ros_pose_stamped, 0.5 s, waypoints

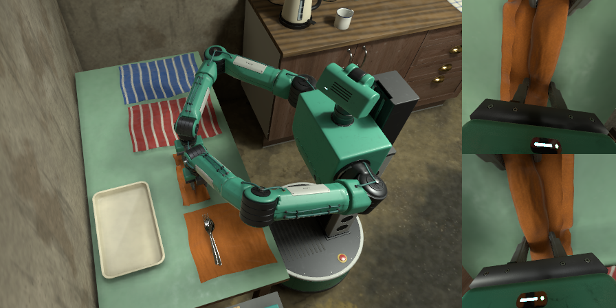R 563 -226 815, 0 3 -100, 100 -3 0, 43. L 561 -91 816, -2 -4 -100, -100 2 1, 41. Base. Camera 721 729 2139, -20 -56 -80, -95 31 2
right_pose: {position: {x: 0.5632, y: -0.2257, z: 0.8145}, orientation: {x: -0.716, y: -0.698, z: -0.008, w: 0.011}}
right_gripper: {position: 0.0427}
left_pose: {position: {x: 0.5615, y: -0.0910, z: 0.8160}, orientation: {x: 0.700, y: -0.714, z: 0.009, w: 0.019}}
left_gripper: {position: 0.0414}
base: {forward: 0.0000, left: 0.0000, turn_left: 0.000}

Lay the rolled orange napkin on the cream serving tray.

right_pose: {position: {x: 0.5627, y: -0.2252, z: 0.8144}, orientation: {x: -0.716, y: -0.698, z: -0.008, w: 0.011}}
right_gripper: {position: 0.0369}
left_pose: {position: {x: 0.5610, y: -0.0904, z: 0.8160}, orientation: {x: 0.700, y: -0.714, z: 0.012, w: 0.019}}
left_gripper: {position: 0.0354}
base: {forward: -0.0001, left: 0.0001, turn_left: 0.000}
